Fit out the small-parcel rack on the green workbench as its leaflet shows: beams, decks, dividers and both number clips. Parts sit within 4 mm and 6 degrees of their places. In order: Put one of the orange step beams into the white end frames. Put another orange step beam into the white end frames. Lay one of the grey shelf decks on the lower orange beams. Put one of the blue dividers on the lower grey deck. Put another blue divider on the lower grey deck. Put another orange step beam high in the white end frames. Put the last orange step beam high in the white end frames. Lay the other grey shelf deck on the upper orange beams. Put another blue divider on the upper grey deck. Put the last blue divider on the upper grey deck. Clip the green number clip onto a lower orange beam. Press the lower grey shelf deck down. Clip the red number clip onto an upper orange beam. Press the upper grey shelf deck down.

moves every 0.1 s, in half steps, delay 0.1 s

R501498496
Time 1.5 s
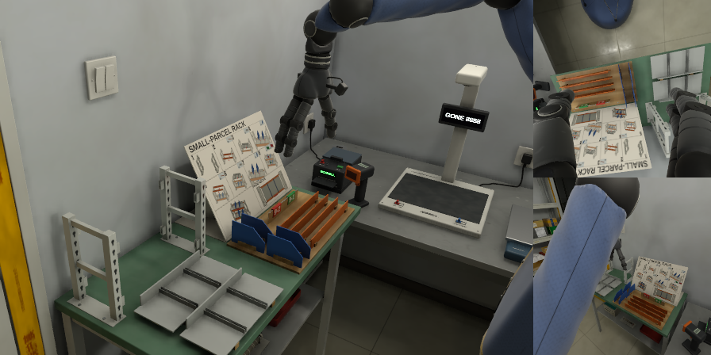C526 R531605521500600500430500429152t500408677i515590678m485590678e641510547

R500494498
R500482498e496486499
R499466496e494470500
R499452496e494460500
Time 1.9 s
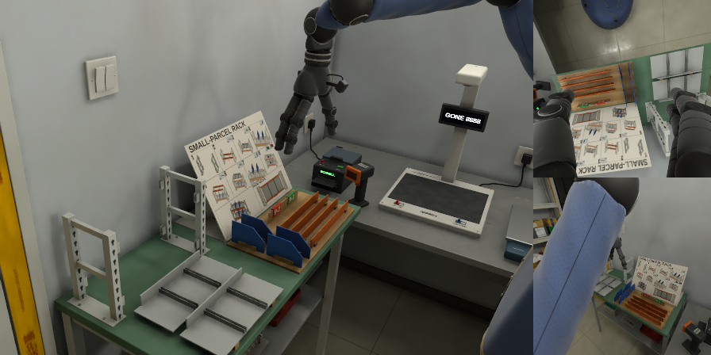C526 R531601521500600499430500429152t500408677i515590678m485590678e641506547

R501446496e497458495
R501452496e497460495
R501456496e494462499
R500460498e494462500
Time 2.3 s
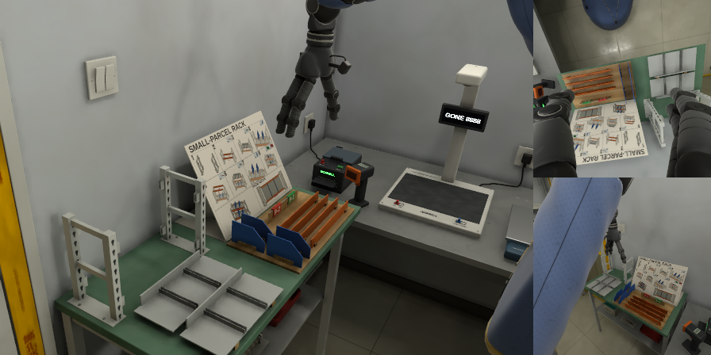C526 R531592521500600500430500429152t500408677i515590678m485590678e642499546

R499456498e496462501
R501458496e494462500
R501458496e496462501
R501464496e493464504
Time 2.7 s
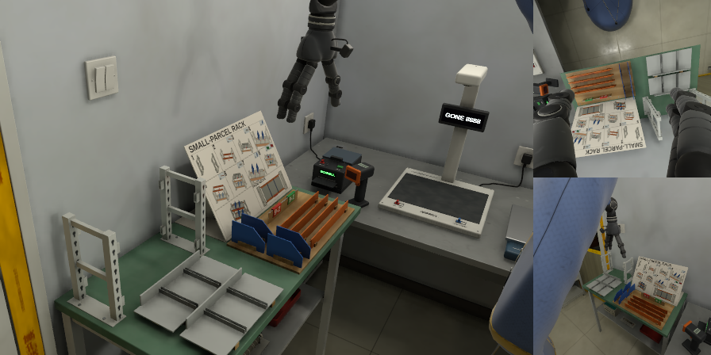C526 R531583521500600500430500429152t500408677i515590678m485590678e642490546

R499476496e492474506
hold
hold
hold
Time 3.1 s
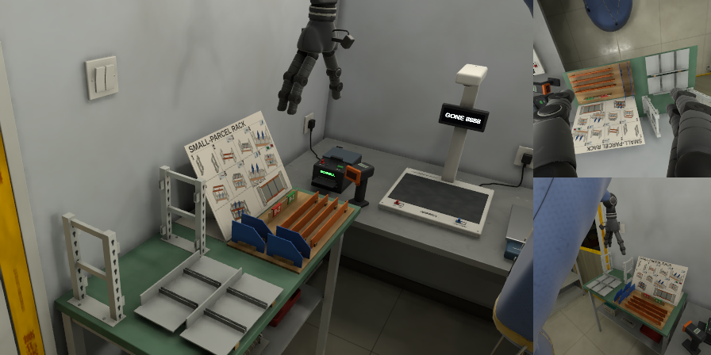C526 R531580521500600499430500429152t500408677i515590678m485590678e641484547

hold
hold
B501502501
B503509505
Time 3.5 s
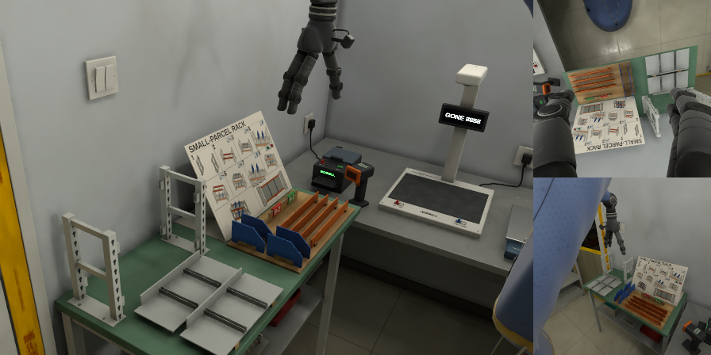C526 R531579521500600499430500429152t500408677i515590678m485590678e641484547

B506520511
B509532518
B512543524
R496500493 B514551529
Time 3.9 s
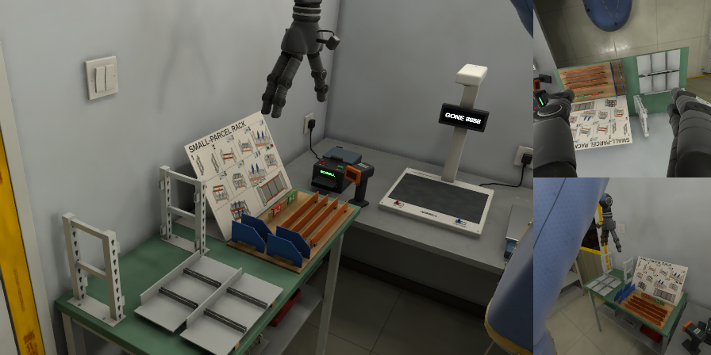C526 R515579506500600499433500425152t500408677i515590678m485590678e623484537

B516556532
B517560534
B517562535
B516560534
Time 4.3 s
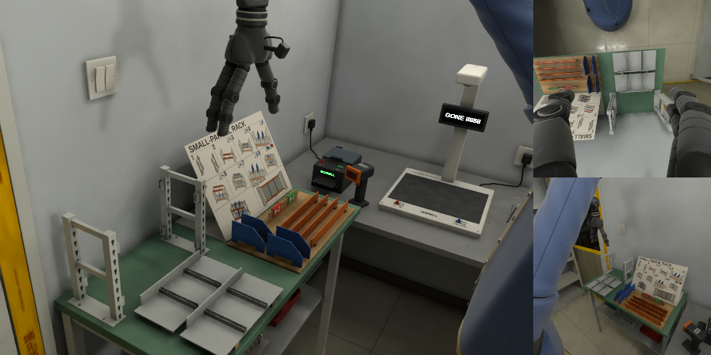C526 R490579480500600499440500420152t500408677i515590678m485590678e599484523

B515555531
B514548527
B512539522
B508528516
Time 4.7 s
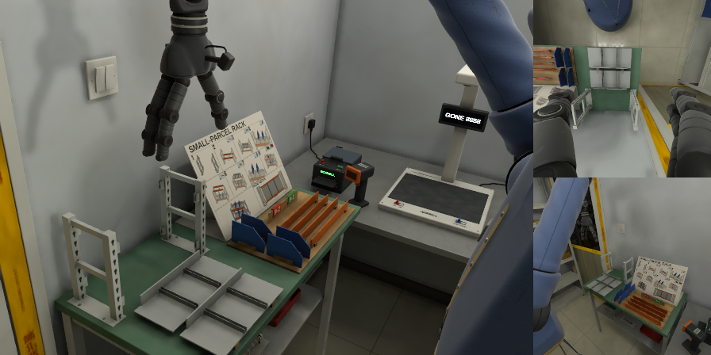C526 R464579447501600500448500415152t500408677i515590678m485590678e567484499

B504516509
hold
hold
hold
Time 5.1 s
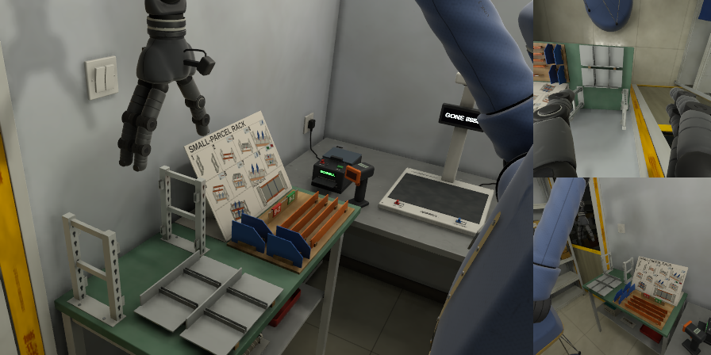C526 R462579442500600500449500414152t500408677i515590678m485590678e562484495

hold
hold
hold
hold
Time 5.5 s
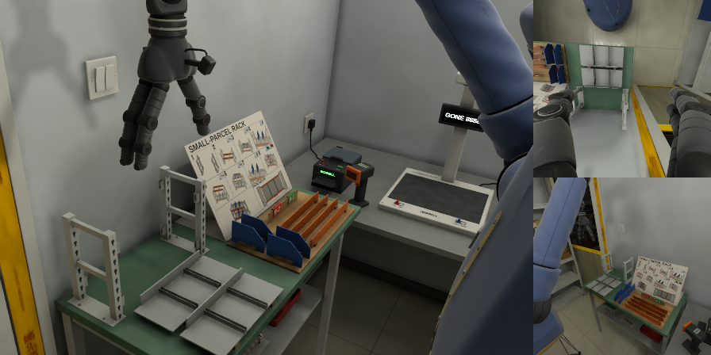C526 R461579442501600500449500414152t500408677i515590678m485590678e562484495

hold
hold
hold
R508506508500496500500t500507500i500493500m500493500
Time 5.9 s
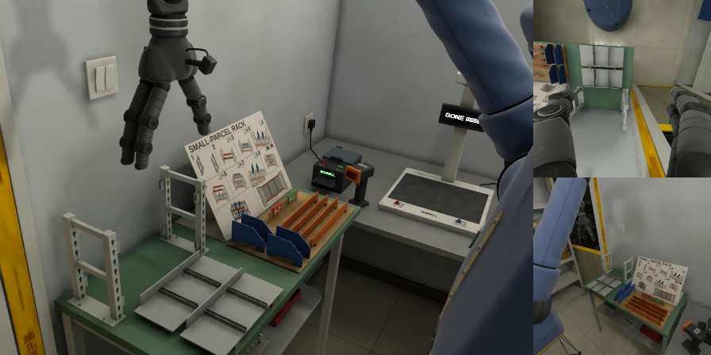C526 R462579443500600500449500414152t500408677i515590678m485590678e562484495

R515516522500490500500t500512500i500488500m500488500
R526528544500484500500t500511500i500489500m500489500
R537540559500480500500t500509499i500490499m500490499
R543548573500474500500t500507500i500489500m500489500e531510574
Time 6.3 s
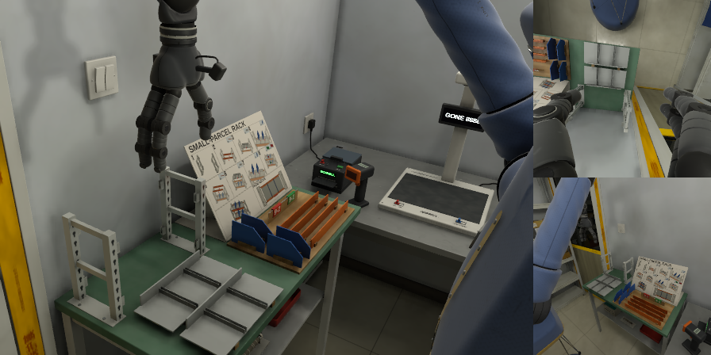C526 R465584450500600500457500410135t500420677i515578679m485578679e564485502

R549554583499470498500t500506500i500489500m500489500e535510575
R552558588499470498500t500506500i500488500m500488500e538514578
R552560588500468498500t500507500i500489500m500489500e538518578
R552560588500468498500t500507500i500489500m500489500e538518571
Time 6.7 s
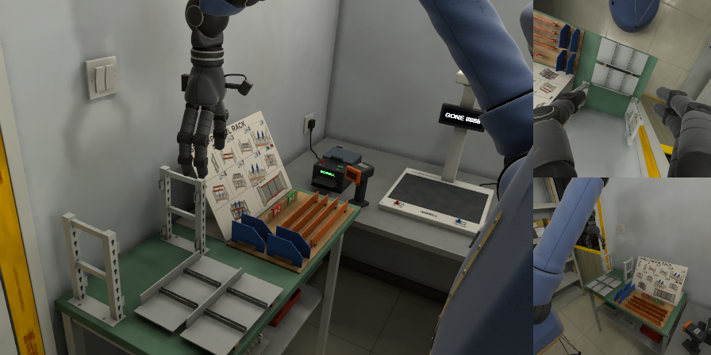C526 R478599471502600499482499402110t500430677i515562678m485562678e575488523

R551560585500468500500t500508500i500488500m500488500e540518568
R550560587498468500500t500508500i500488500m500488500e541520566
R552558588499470498500t500509500i500488500m500488500
R552558588500470498500t500509500i500488500m500488500
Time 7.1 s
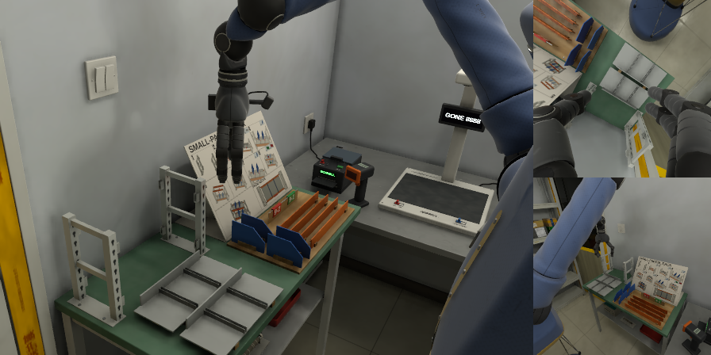C526 R489613491503600498506498400087t500439677i515548678m485548678e584492538

R552558588500468500500t500510500i500488500m500488500e541524558
R552558588500468500500t500509500i500488500m500488500e539544574
R552558588500470500500t500511500i500488500m500488500e535574596
R550560589500470500500t500511500i500487500m500487500e536578594
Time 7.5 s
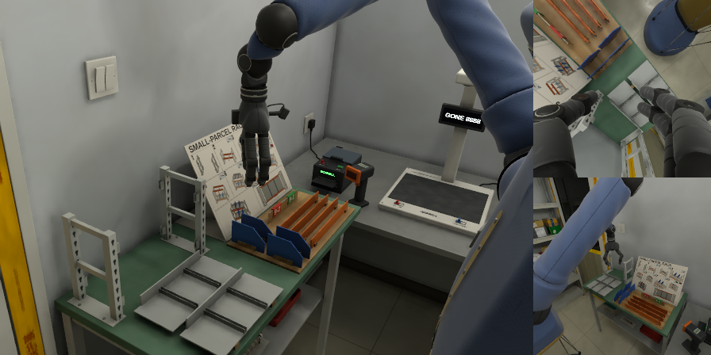C526 R500626510503600497529497405061t500451677i515534678m485534678e594502555

R550560589500468498500t500512500i500487500m500487500e540576585
R552558588500468498500t500512500i500487500m500487500e544574577
R552560586500468498500t500513500i500494500m500494500e548558562
R552560588500468500500t500513500i500495500m500495500
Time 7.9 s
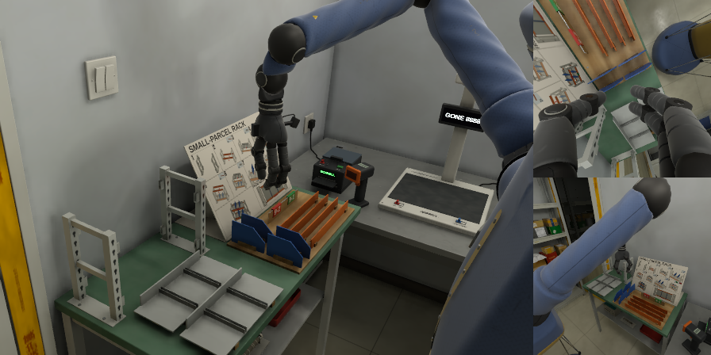C526 R511640531504600497552495415032t500466677i515520678m485520678e604516571

R550558587500468500500t500513500e553568559
R551558589500470500500t500503499i500496499m500496499e552572557
R551560589500470500500t500510496i500491497m500491497
R550558587500468500500t500503499i500498499m500498499
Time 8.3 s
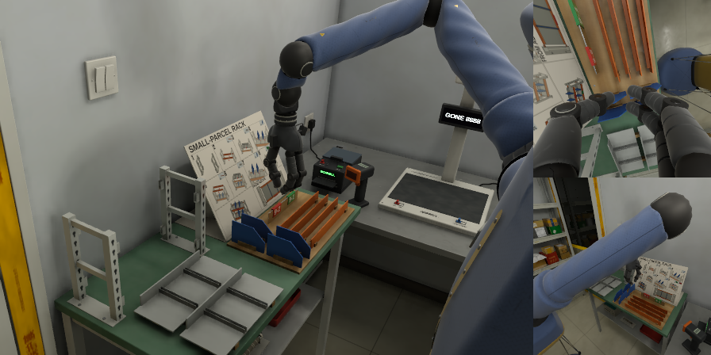C526 R522653551505600496570494429016t500477676i515515677m485516677e617529582

R551560585500470500500t500510497i500495498m500495498e551568542
R546562578500474500500t500512496i500493497m500493497e548570539
R542564571500478500500t500497501i500503501m500503501e538558528
R533562558502482500500t500495503i500506502m500506502e527554523
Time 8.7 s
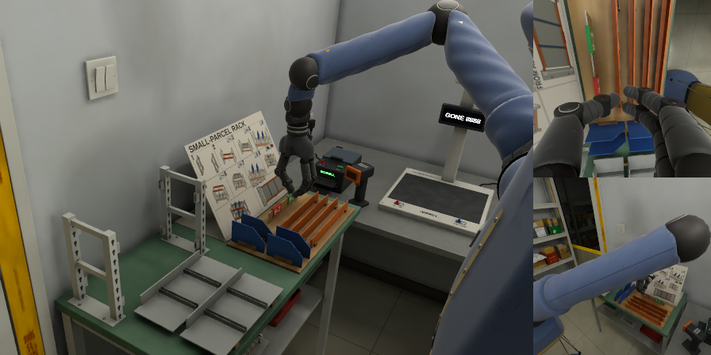C526 R533668568506600496583493445000t500487673i515510675m485510675e628542590

R526558544502488500500e524566527
R517546529e515556520
R513532516i500502501m500502501e506532510
R505512505502500500500e501516504
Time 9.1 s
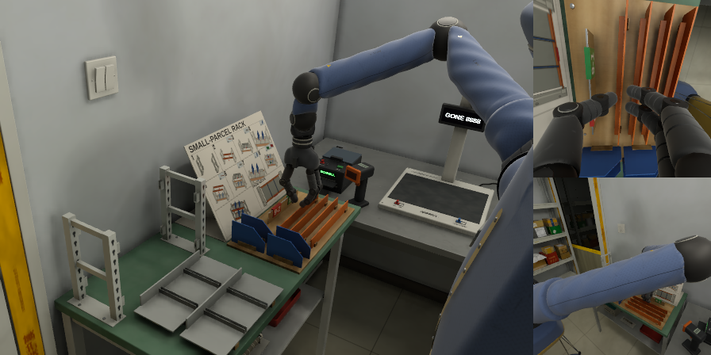C526 R537679576506600496586493450014t500481676i515517678m485517678e631551594

R500500498
hold
R500498498
hold
hold
